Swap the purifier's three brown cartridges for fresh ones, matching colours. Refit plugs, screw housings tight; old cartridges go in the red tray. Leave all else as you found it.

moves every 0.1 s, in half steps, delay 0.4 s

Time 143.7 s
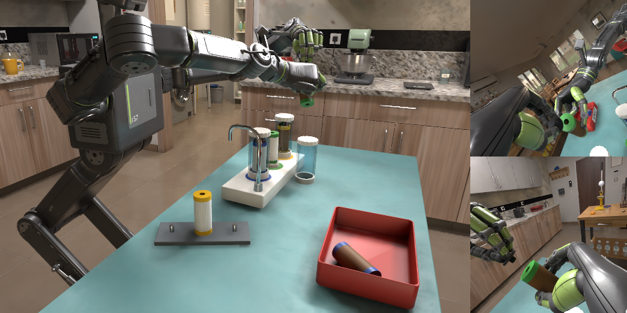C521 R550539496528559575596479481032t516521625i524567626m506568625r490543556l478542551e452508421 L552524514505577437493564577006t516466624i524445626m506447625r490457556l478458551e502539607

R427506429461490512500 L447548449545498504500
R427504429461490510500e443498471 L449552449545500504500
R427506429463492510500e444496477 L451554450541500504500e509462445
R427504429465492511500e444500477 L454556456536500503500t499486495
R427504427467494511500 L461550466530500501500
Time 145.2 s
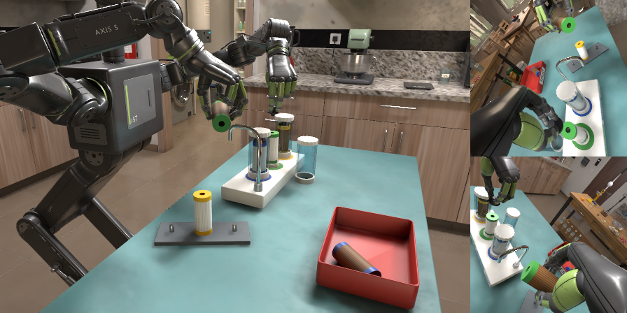C521 R492543434503600508600497509032t516521625i524567626m506568625r490543556l478542551e403516394 L528553493500600500491500600006t515467624i524445626m506447625r490457556l478458551e506524586

hold
hold
hold
hold
L498498504
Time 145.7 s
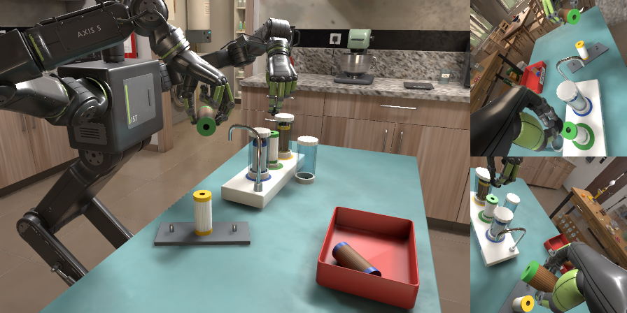C521 R487544427500600500599500511032t516521625i524567626m506568625r490543556l478542551e398519392 L528553493500600500491500600006t515467624i524445626m506447625r490457556l478458551e506524586

R501496506 L501498506
Li498509496m500505497
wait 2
L498510500
L498524498
L498536500
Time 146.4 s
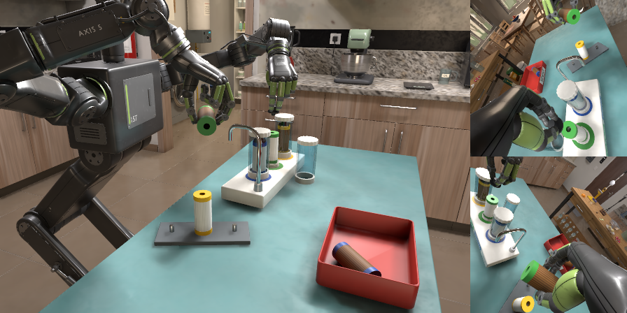C521 R487543428500600500599500511032t516521625i524567626m506568625r490543556l478542551e399519392 L529553493500600500491500600006t515467624i524445626m506447625r490457556l478458551e506524587

L498540500
L498536502
L498526502
L498512502
hold
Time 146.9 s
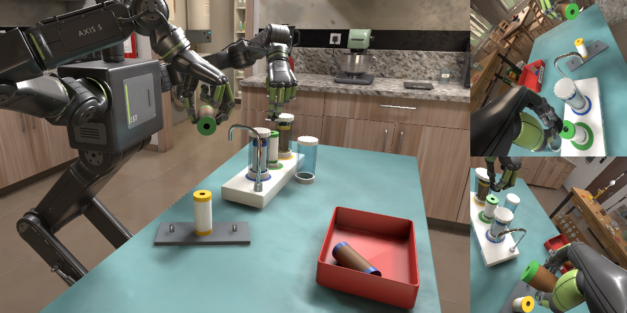C521 R487543427500600500599500511032t516521625i524567626m506568625r490543556l478542551e399519392 L528557492500600500491500600006t514467624i524446625m506446625r490457556l478458551e507526587

Lt502486495
hold
hold
hold
L498500502
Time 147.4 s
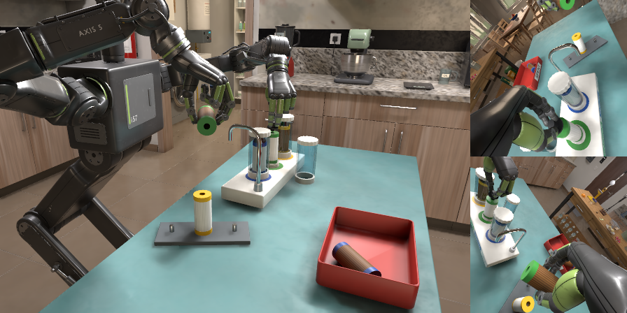C521 R487543428500600500599500511032t516521625i524567626m506568625r490543556l478542551e399519392 L528564492499600500491500600006t514467624i524446625m506446625r490457556l478458551e507530588

L498502502
L498506504
L498508504
L498508502
L498508502e500496498
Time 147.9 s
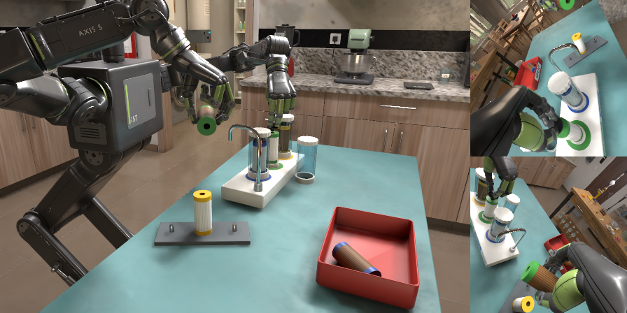C521 R487543428500600500599500511032t516521625i524567626m506568625r490543556l478542551e399519392 L528564492500600500491500600006t515467624i524446625m506446625r490457556l478458551e507530588

L498510502
L498510504
L498514504
L500518504502500500500
L500518504t503485496
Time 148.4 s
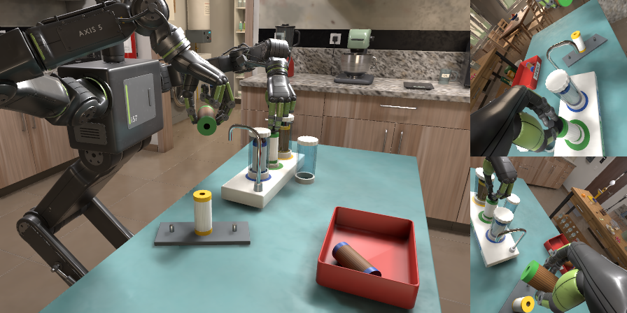C521 R487543428500600500599500511032t516521625i524567626m506568625r490543556l478542551e399519392 L528566492500600500491500600006t515467624i524446625m506446624r490457556l478458551e507530588

hold
L500498502500500500500
L500498504
hold
hold
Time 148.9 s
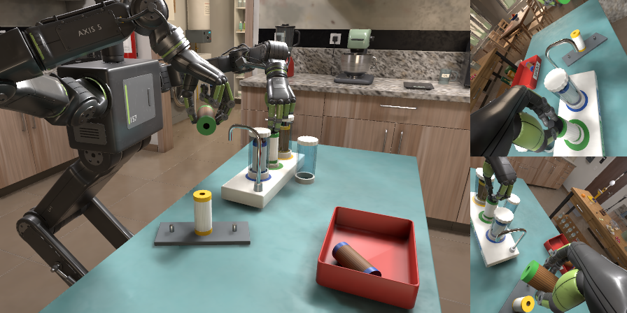C521 R487543428500600500599500511032t516521625i524567626m506568625r490543556l478542551e399519392 L528567492500600500491500600006t515467624i524446625m506447624r490457556l478458551e507531588

hold
hold
Lt502488496i498507497m499504498
L498498502t501495499i499503499m500502499
Lt500501500i500499500m500499500
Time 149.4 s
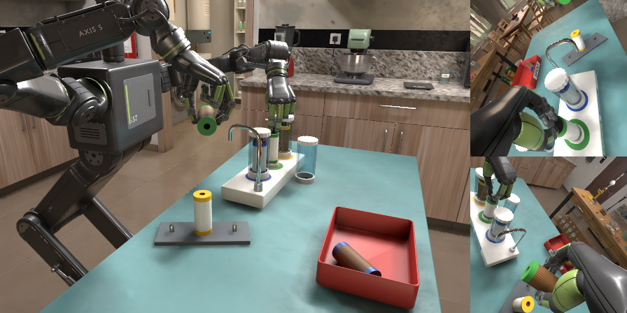C521 R487543428500600500599500511032t516521625i524567626m506568625r490543556l478542551e399519392 L528567492500600500491500600006t515467624i524446625m506446624r490457556l478458551e507531588

L498494502502500500500t500503500i500497500m501497500
L498478504502498500500t500505500i500495500m500495500
L502460502500492500500t500515499i502482499m500481500r500501502l500500502
L514458497498476500500t500525500i500472500m500471501r500502506l500501503
L527470493500462500500t500525500i499471500m500470500r500501505l501502506
L537488492500454500500t500516500m500481500r500501503l501501504
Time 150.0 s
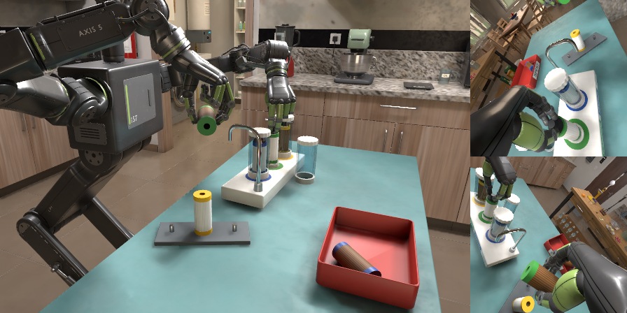C521 R487543428500600500599500511032t516521625i524567626m506568625r490543556l478542551e399519392 L528567492500600501491499600011t515469624i525443625m507444625r490457556l478458551e507530588

L543502490500450500500r501502504l500500503e496474482
L545508490500448500500l500500502
L545506488500448498500r500501503
L545508490500446498500r500499502l501501502
L543506490500446500500
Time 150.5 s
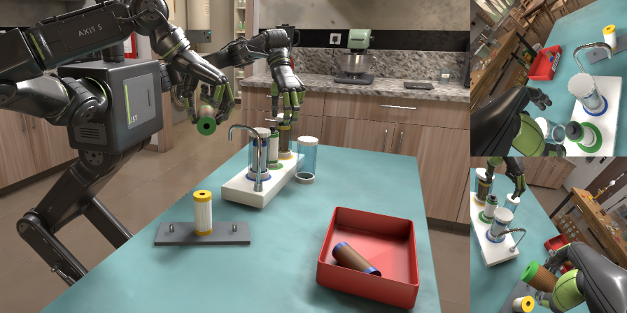C521 R487543428500600500599500511032t516521625i524567626m506568625r490543556l478542551e399519392 L535560490499600500462499592072t515497624i524410625m507410625r490459561l478460557e506524586

L543508490500448500500r500499501
L543508490500450498500e495484448
L541512490500452498500
L535516491500456500500
L524524496500470500500
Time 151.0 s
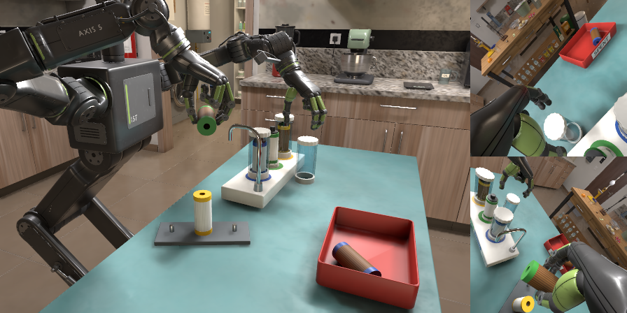C521 R487543428500600500599500511032t516521625i524567626m506568625r490543556l478542551e399519392 L548562487499600500422499562074t515498624i524409625m507409625r490460566l479461559e506519577

L512528499500484498500
L504518502
hold
hold
hold
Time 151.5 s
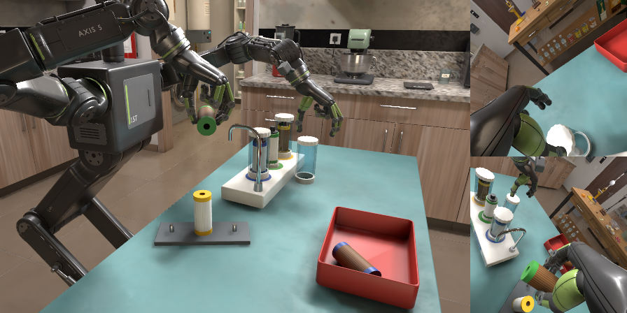C521 R487543427500600500599500511032t516521625i524567626m506568625r490543556l478542551e399519392 L558568484500600500404500530074t515498624i524409625m507409625r490460566l479461559e505518564

L487498511
L478498522
L474498527
Rt501518496m500495499 L476498522
L485496511
L494498505
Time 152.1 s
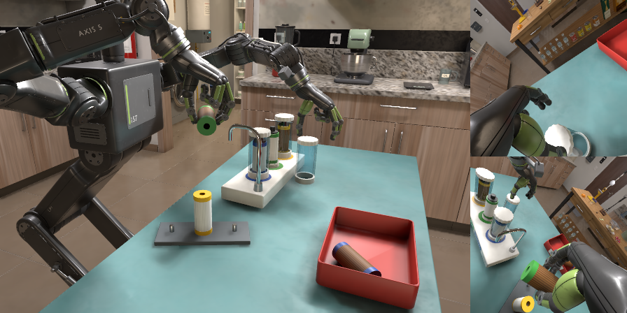C521 R487543427500600500599500511032t516521625i524567626m506568625r490543556l478542551e399519392 L557569484500600500404500528074t515498624i524409625m507409625r490460566l479461559e506519564

hold
hold
L498504502t500494500i500506500m500505500
L498510502
L498516502t500494500i500506500m500505500
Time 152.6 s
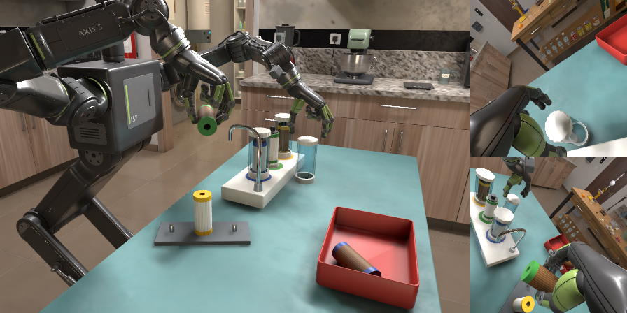C521 R487543428500600500599500511032t515521625i524567626m506568626r490543556l478542551e399519392 L553569488500600500404501528074t515498624i524409625m507409625r490460566l479461559e505518570

L498520502t500495500i500506500m500505500e501504494
L498518502t500495500i500506500m500505500
L498512502t500495500i500505500m500505500
L498506502t500496500i500505500m500505500
Rt503518496m499494498 Lt500501500i499500500m500505500
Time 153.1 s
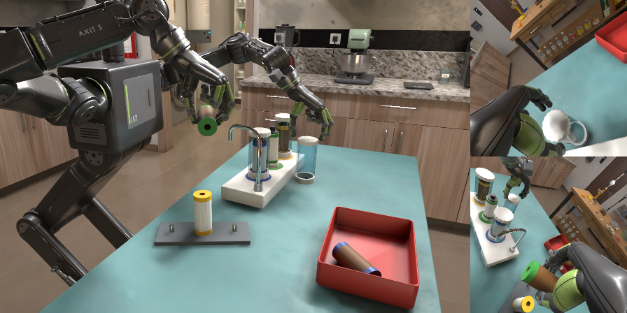C521 R487543428500600500599500511032t515521624i524567626m506568626r490543556l478542551e399519392 L553572488500600500404500528064t515493624i524415625m506413625r490460566l479461559e506519570

Lt499500500m499500500
Lt500491500i499504500m500502500r500500499l500500499
Lt501481498i500508499m500506498r500500497l500500497
L498496502500498500500t502476497i500511499m500510498
L498482502500494500500t502478497r500500497l501500497
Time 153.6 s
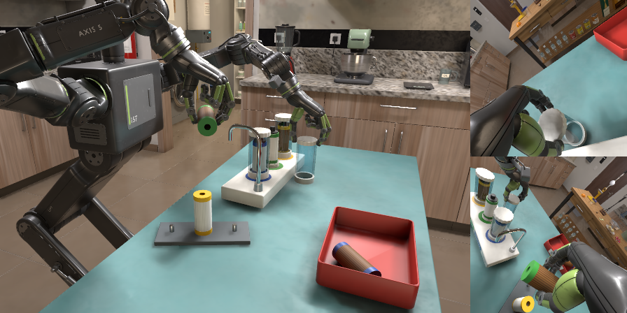C521 R487543428500600500599500511032t515521624i524567626m506568626r490543556l478542551e399519392 L553575488500600500404500528053t515489624i524420625m506420625r490460566l479461559e506520570

L500460502500490500500t502478496i499513498m500511497r500500497l501499498
L498430502500484500500m500512497l501499498
L496408502500478500500r500500497l500500498
L496396502500474500500e477452468
L498394502500472500500m500511498r500499497l500500498e472450462
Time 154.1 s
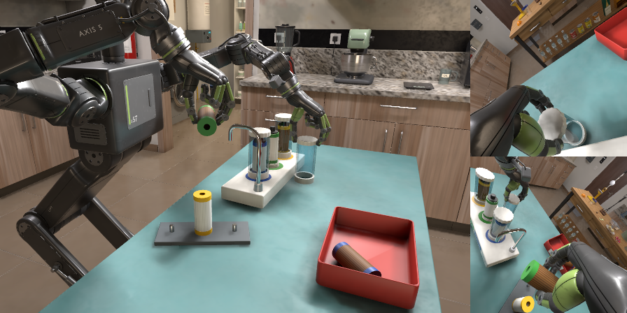C521 R487543428500600500599500511032t516521625i524567626m506568625r490543556l478542551e399519392 L552574488500600500404500527050t515486625i524421625m506420625r490460563l479461556e506519569

L490394503500470500500e470452459
L478396506500468500500e466454459
L455410512502464500500r499499498l500499499e463454467
L431428517502460500500e464456479
L418456520500462500500e469462493
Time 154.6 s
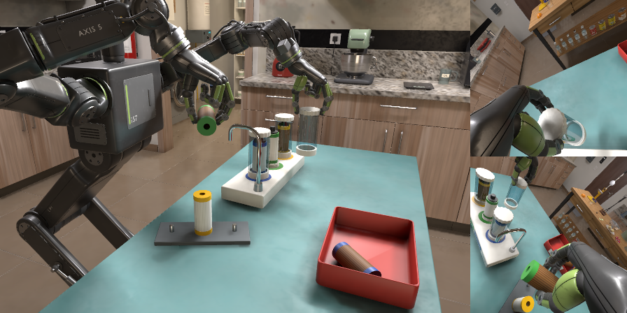C521 R487543428500600500599500511032t516521625i524567626m506568625r490543556l478542551e399519392 L553551488500600500400500506050t515486624i524421625m506421625r491460559l479460553e501508563

L416480520500468500500r500498499l500499499
L433494518502476500500
L457498512502484502500
L478500506
L492500505
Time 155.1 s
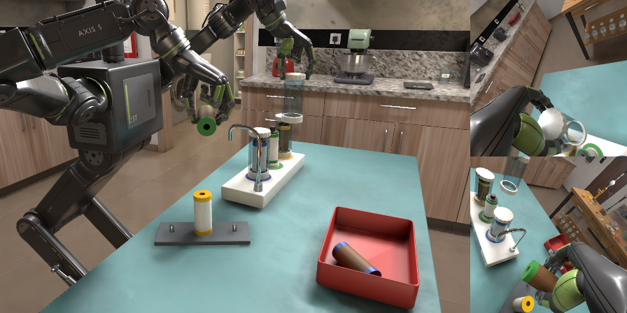C521 R487543427500600500599500511032t516521625i524567626m506568625r490543556l478542551e399519392 L539530490500600500404500471050t515486624i524421625m507421625r490458556l478459552e491496557

hold
hold
L500512502
L502528500
L502544500
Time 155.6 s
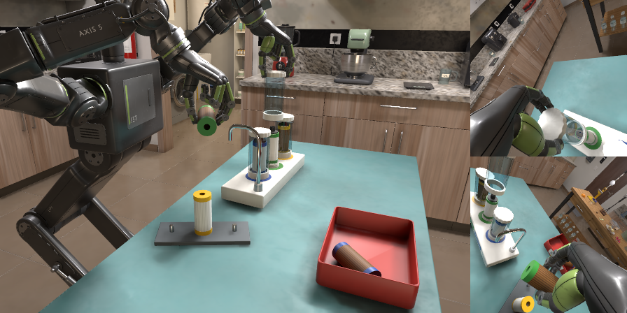C521 R487543427500600500599500511032t516521625i524567626m506568625r490543556l478542551e399519392 L528529493500600500409500459050t515486624i524421625m507421625r490457556l478458551e489493557

L500552502
L498558504e515516507
L496560504e513514505
L496562504
L498560502
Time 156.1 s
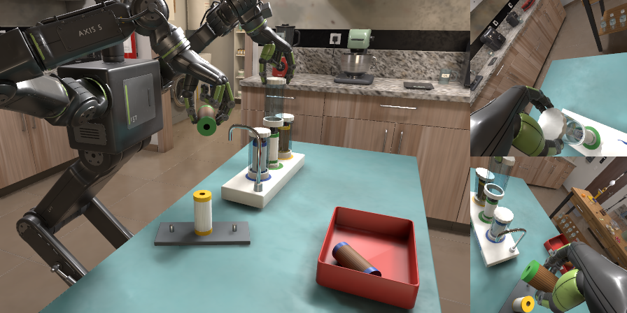C521 R487543428500600500599500511032t516521625i524567626m506568625r490543556l478542551e399519392 L529535492500600501409500459050t515486624i524421625m507421625r490457556l478458551e491495558

L500554502
L498546502
L498532504
Rt501517496 L498518504
L498512502t503477496i498512499
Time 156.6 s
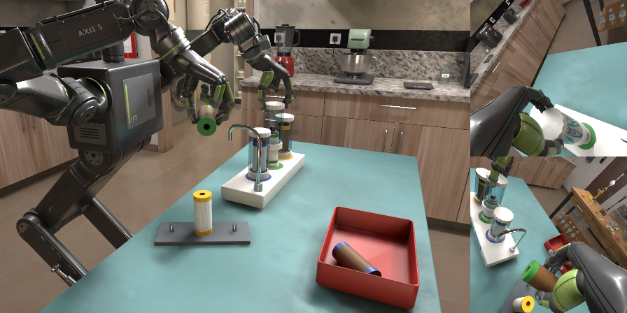C521 R487543428500600500599500511032t516521625i524567626m506568625r490543556l478542551e399519392 L529553493500600500409500460050t515486624i524421625m507421625r490457556l478458551e496501559

L498510502
L498506502
L500500504
L500500504500498500500
hold
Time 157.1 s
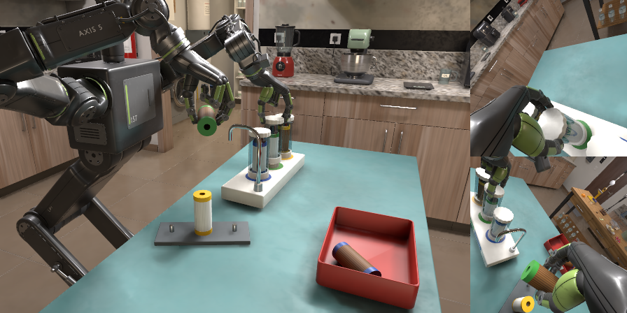C521 R487543428500600500599500511032t515521624i524567626m506568625r490543556l478542551e399519392 L529562493499600500409500460050t516486624i524421625m507421625r490457556l478458551e498505559

hold
L500500504500504500500
L500500504500522500500
L500500504498546500500
L500502502498570500500
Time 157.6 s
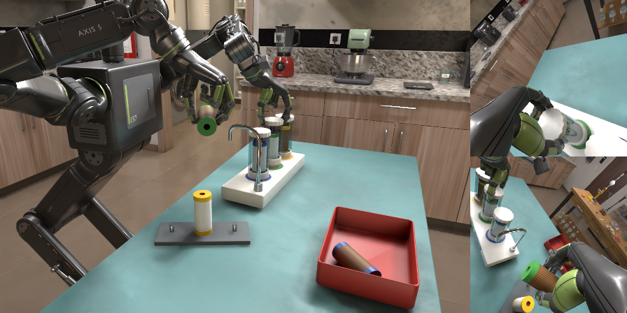C521 R487543427500600500599500511032t515521624i524567626m506568625r490543556l478542551e399519392 L528562493500600500409500459050t516487625i524422626m506422625r490457556l478458551e498505559

L500502502498586500500t500477496m500509498
L500500502498592500500
L500500502500594500500
L500500504500586500500
L500500504498574500500t498477496
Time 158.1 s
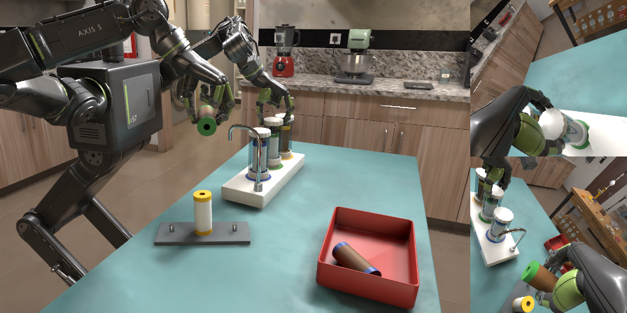C521 R487543428500600500599500511032t515521624i524567626m506568625r490543556l478542551e399519392 L528562493500600500401500490050t517487625i523422626m506422625r490457556l478458551e500506568

L500500504498548500500
hold
L500500504500504500500
hold
Lt498480497i499510499m501508499
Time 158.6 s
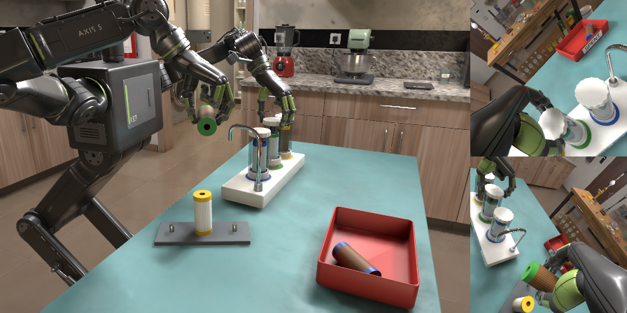C521 R487543428500600500599500511032t515521624i524567626m506568625r490543556l478542551e399519392 L528563492500600500423500564050t518487625i523422626m506422625r490457556l478458551e504516586

L500500504t499492499i499504499m500503499
L500500504502500502500t500501500i500499500m500499500
L498498502504500504500t500503500i500497500m499497500
L498498502505500506500t500504500i500495500m500496500
L496496502504500504500t499507500i500492500m500491500r500502504l500501503
L496496500504500504500t499505500m500493500
